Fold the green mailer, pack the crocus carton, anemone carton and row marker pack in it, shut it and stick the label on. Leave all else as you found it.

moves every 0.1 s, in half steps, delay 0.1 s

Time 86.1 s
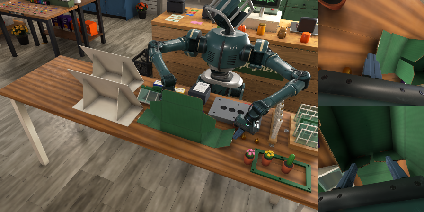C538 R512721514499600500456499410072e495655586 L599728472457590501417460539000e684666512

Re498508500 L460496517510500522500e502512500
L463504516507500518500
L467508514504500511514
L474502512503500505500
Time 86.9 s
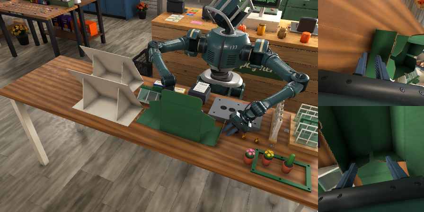C538 R512721514499600500456499410072e495655586 L587725478441581507426443534025e683669512

L481482507500500500522
L478484508
R500518502502500498497 L476488508500500500519
L474490510
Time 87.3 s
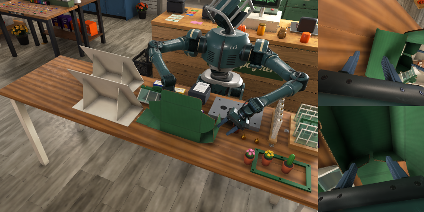C538 R512721514499600499456499410072e494655586 L584721479441581508426443534056e681667511

L472494511500500500510
R500516502 L467496512
L463498514
L456502517500500500500
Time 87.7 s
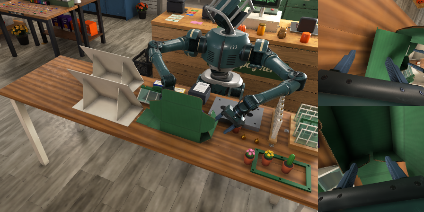C538 R512721514499600499456499410069e495655586 L577719483441580508426442535075e676666510

L454506518
L454510518
L456512517500500500493
L458516517
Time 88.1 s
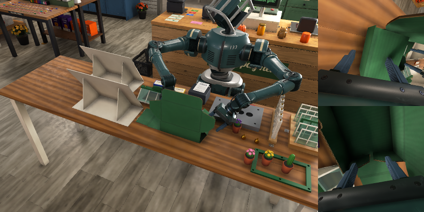C538 R512721514499600499456499410069e495655586 L569719486441580508426442535075e670666509

L462516518
L476512510
L491506503e490494498
hold
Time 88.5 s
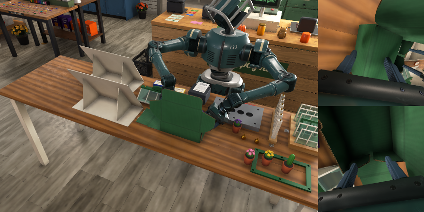C538 R512721514499600499456499410069e495656586 L561721490441580508426442535068e664666509

hold
hold
L485504505492496488488
L474506510483494481482
